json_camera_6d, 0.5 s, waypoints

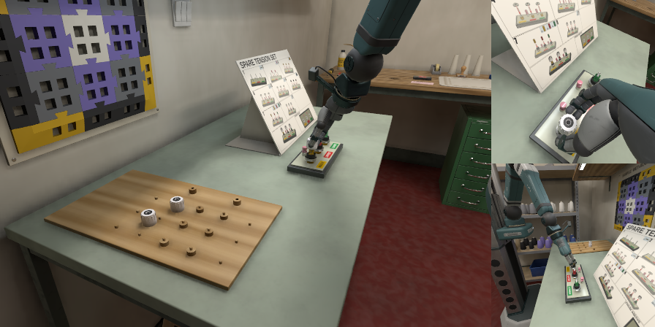R 178 -57 821, -44 85 29, 32 -15 94, 36, tips 15 21 124, 24 72 125, 7 73 125. Base. Camera 375, 0 -91 -42
{"arm": {"position": [0.178, -0.057, 0.821], "rotation": [-0.838, -0.504, 0.208, 0.321, -0.148, 0.935], "gripper": 0.036, "thumb": [0.015, 0.021, 0.124], "index": [0.024, 0.072, 0.125], "middle": [0.007, 0.073, 0.125]}, "base": [0.000, 0.000, 0.000]}

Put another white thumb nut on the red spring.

{"arm": {"position": [0.170, -0.089, 0.801], "rotation": [-0.839, -0.503, 0.209, 0.323, -0.149, 0.935], "gripper": 0.038, "thumb": [0.015, 0.021, 0.124], "index": [0.024, 0.073, 0.125], "middle": [0.007, 0.073, 0.125]}, "base": [0.000, 0.000, 0.000]}
